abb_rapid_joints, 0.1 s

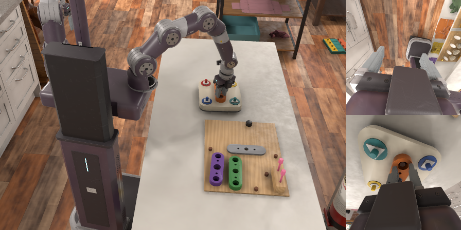R joints 55 46 19 89 21 29 66, 332 -511 74, 13 11 -99, -65 76 0, 29. L joints 24 16 20 88 0 56 -24, 435 353 288, 0 0 -100, 0 -100 0, 94. Torso joints 733. Base. Camera -1220 -594 1219, 75 16 -64, 22 -98 1
T_ROB_R: MoveAbsJ [55.1,45.8,19.1,88.9,20.7,28.6,65.9], vmax, fine, tool0;
T_ROB_R: g_MoveTo 29.1;
T_ROB_L: MoveAbsJ [23.8,16.3,20.0,88.2,0.0,55.6,-23.8], vmax, fine, tool0;
T_ROB_L: g_MoveTo 94.0;
Set_torso [733.2];
Set_base [0.0,0.0,0.0];

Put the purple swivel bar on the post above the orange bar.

T_ROB_R: MoveAbsJ [56.9,42.9,19.6,91.7,20.2,28.4,66.0], vmax, fine, tool0;
T_ROB_R: g_MoveTo 54.0;
T_ROB_L: MoveAbsJ [23.9,16.2,20.1,88.3,0.0,55.5,-23.9], vmax, fine, tool0;
Set_base [0.0,0.2,0.0];
